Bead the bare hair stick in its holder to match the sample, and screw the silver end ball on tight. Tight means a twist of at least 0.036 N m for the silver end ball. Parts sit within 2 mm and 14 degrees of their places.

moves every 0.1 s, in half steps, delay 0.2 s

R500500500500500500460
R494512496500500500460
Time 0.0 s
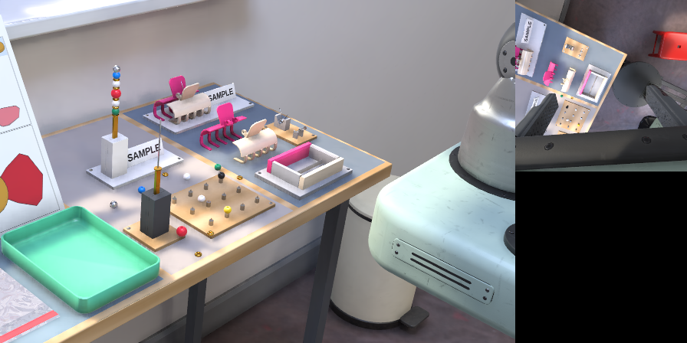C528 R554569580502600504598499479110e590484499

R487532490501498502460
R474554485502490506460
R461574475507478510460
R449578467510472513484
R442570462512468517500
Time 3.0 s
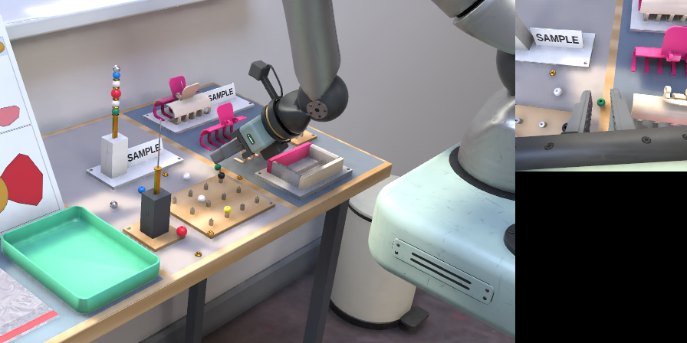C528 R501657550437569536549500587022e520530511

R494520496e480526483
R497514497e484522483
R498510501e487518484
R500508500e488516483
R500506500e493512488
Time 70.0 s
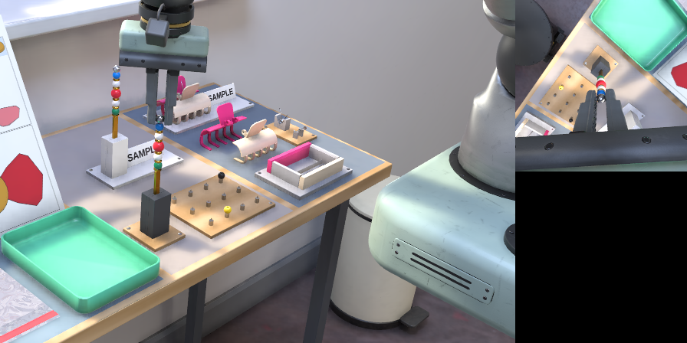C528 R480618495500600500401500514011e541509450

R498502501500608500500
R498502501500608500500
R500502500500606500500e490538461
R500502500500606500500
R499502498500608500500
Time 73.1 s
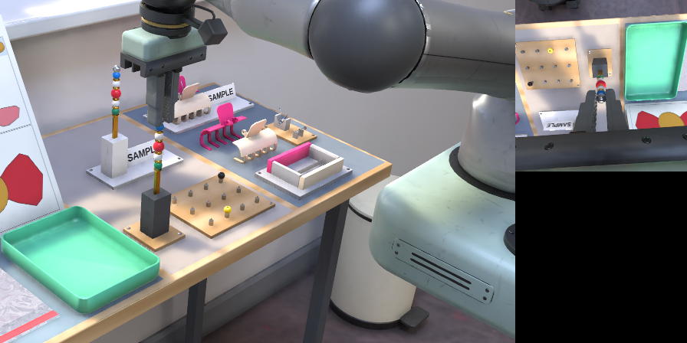C528 R480618495500600500436500423012e530556420

hold
R500500500500494500500
R500500500500456500500
R500500500500416500500
R500500500500400500500e502480506
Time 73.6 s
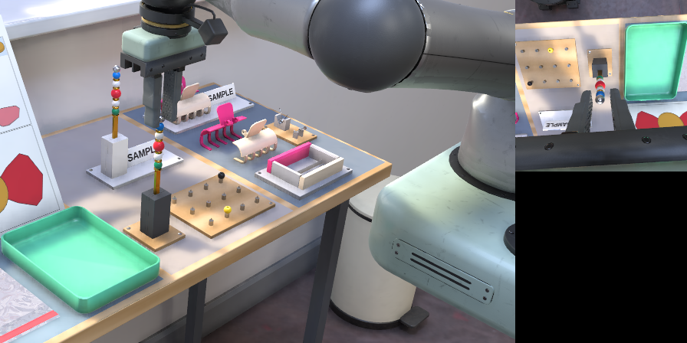C528 R480618495500600500442500419022e531554420

R499500503500398500500
R498500501502398499500
R500498500502396499500e505474507
R499500498500396500500
R500500500500398500500e504474509
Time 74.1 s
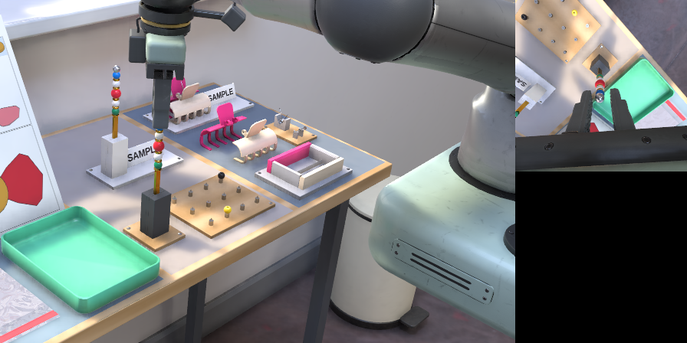C528 R480618495500600500534500406022e532547422

R501500502500398500500
R500500500500396500500e507472510
R500498500500396500500
R500500500500398500500
R500500500500398500500e506468515
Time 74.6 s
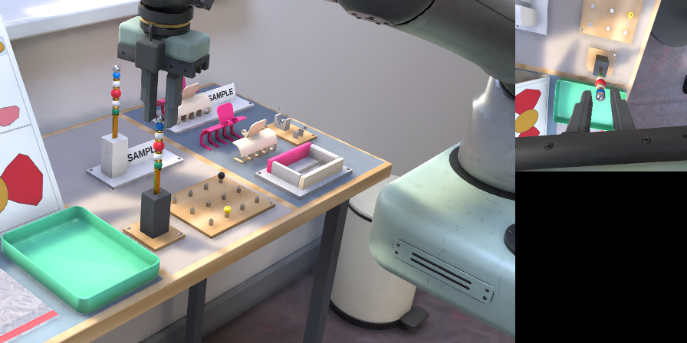C528 R480618495500600500598500478022e533539425

R500500500500396500500
R499500498500396500500e507466517
R500498500500398500500
R500498500500398500500e509466522
R500500500500396500500
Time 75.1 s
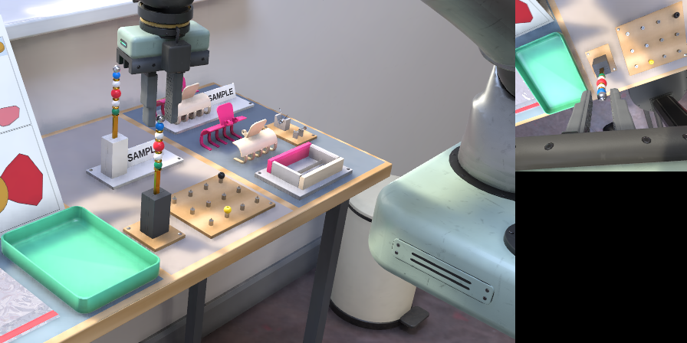C528 R480618495501600500571500570022e535529430

R500500500500396500500e509464527
R500498500498398501500
R500500500498398501500e508466529
R501500502500398500500
R500500500500398500500
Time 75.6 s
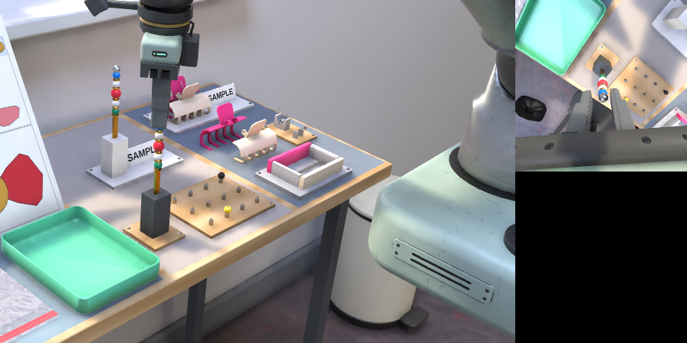C528 R480618495500600500479500598022e538519438

R500498500500398500500
R500498500500396500500e509470535
R500500500500396500500
R500500500500398500500
R500500500500398500500e507476536
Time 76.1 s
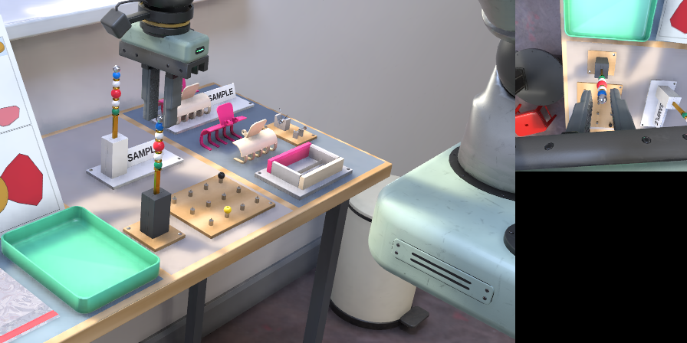C528 R480618495500600500406500535022e540510448

R500500500500398500500
R500500500500404500500
R501498502500440500500
hold
R499500498
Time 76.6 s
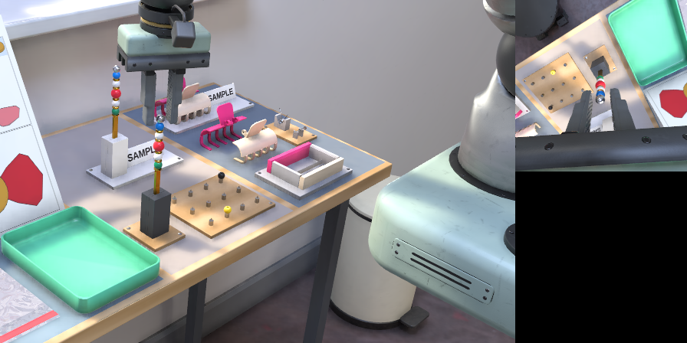C528 R480618495500600500416500446022e542504458

hold
R500500500500500500486
hold
hold
hold
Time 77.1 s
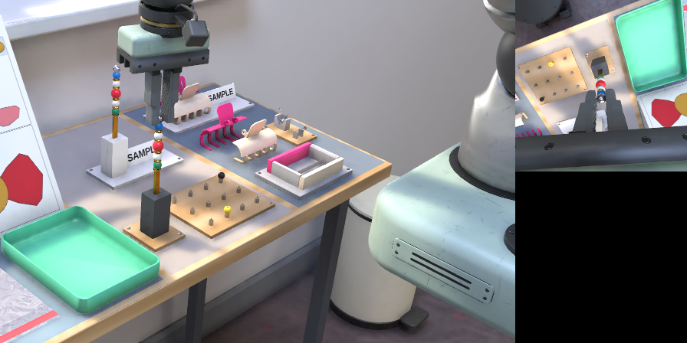C528 R480618495500600500418500443011e542504458

R500500500499508498500
R500500500499544498500e495512478
R500500500500584500500
R500500500500600500500
R500500500500602500500e493526457
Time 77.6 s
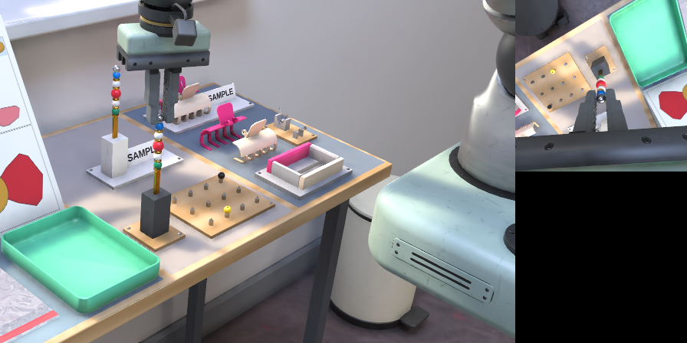C528 R480618495500600500403500474011e541507454

R500500500500604500500
R499502498500604500500
R500502500500602500500e492532460
R500500500500602500500
R502500499500602500500
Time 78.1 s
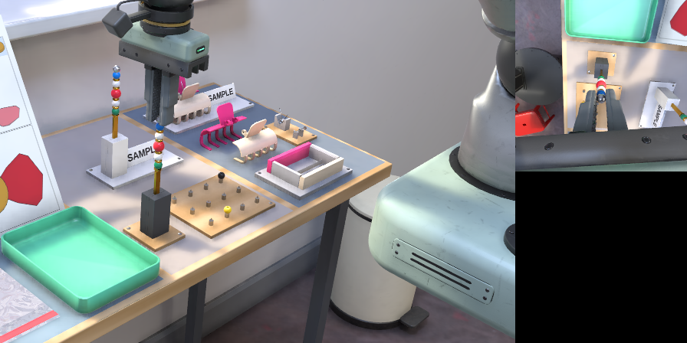C528 R480618495500600500426500567011e539514443

R500500500500602500500e491536463
R500500500499604498500
R500500500500604500500
R500500500500602500500e492538471
R502500499500602500500
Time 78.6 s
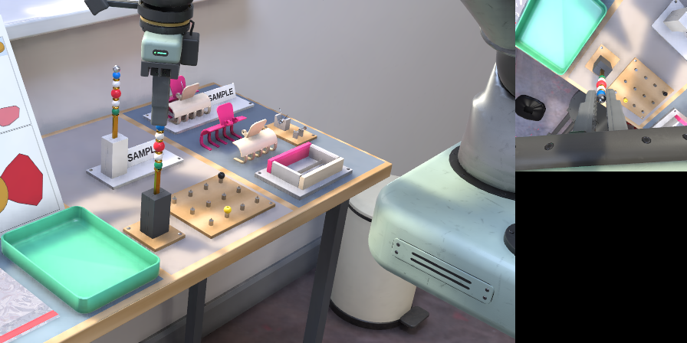C528 R480618495500600500517500599011e537524434

R502502499500602500500
R502502499499602498500e491540478
R500502500499604498500
R499502498499604498500
R500502500500602500500e492536482
